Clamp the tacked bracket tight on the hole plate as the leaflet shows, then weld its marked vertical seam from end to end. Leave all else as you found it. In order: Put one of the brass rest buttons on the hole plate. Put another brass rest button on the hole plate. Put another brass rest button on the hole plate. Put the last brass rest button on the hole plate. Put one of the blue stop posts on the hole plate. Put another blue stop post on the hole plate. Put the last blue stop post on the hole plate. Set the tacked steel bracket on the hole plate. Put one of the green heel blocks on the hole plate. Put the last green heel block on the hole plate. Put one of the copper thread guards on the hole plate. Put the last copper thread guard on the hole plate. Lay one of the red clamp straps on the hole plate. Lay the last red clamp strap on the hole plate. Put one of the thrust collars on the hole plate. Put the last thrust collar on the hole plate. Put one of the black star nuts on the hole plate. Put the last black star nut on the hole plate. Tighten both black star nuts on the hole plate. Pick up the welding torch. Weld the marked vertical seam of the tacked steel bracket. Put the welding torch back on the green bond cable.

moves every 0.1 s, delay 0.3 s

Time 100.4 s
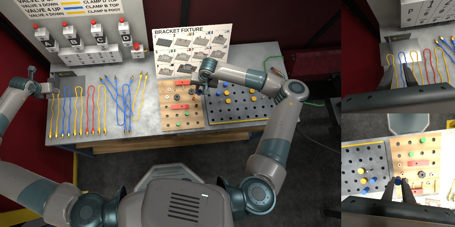C573 R547775364500600500401500517023e620695326 L348775365497595531600500509034e345685262

R574498520
R574498520e526491479
R574499520
R574499520
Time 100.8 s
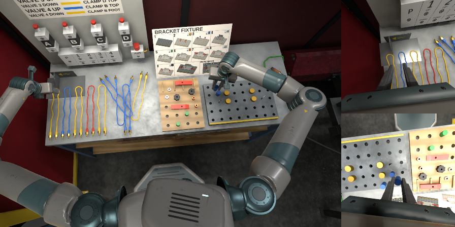C573 R570775371500600500401500517023e632693317 L348775365497595531600500509034e345685262

R573500520
R571502519
R569505518
R561508516
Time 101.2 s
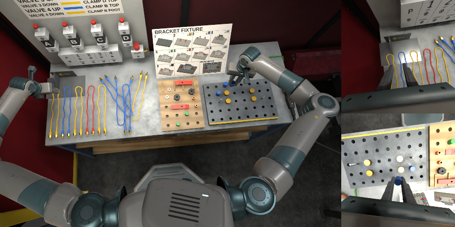C573 R593775377499600499401500517023e641691310 L348775365497595531600500509034e345686262

R553511514501500499500
R539516511
R527519507
R515519503
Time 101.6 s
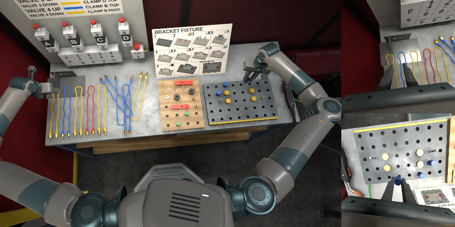C573 R614777383499600499401500517023e644691306 L348775365497595531600500509034e345686262

R507515501
R503510499
R501505499
R500502499
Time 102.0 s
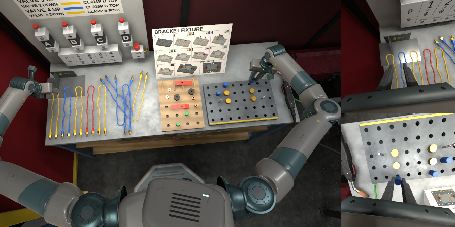C573 R622783386500600500401500517023e644693306 L348775365497595531600500509034e345686262

hold
hold
hold
R500502499
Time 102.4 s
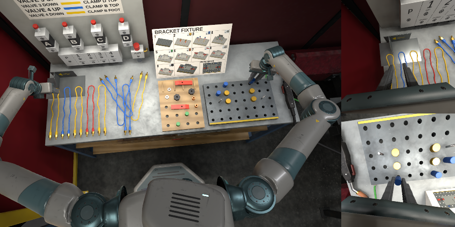C573 R623786386500600500401500517023e644695306 L348775365497595531600500509034e345686262

R499505499
R499508498
R499508498
R500506498
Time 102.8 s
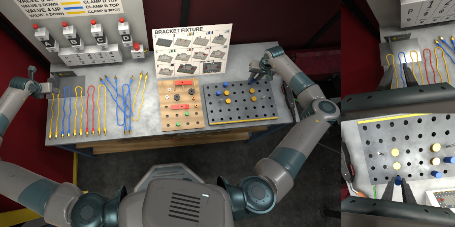C573 R623786386500600500401500517023e644695306 L348775365497595531600500509034e345686262

hold
hold
hold
hold
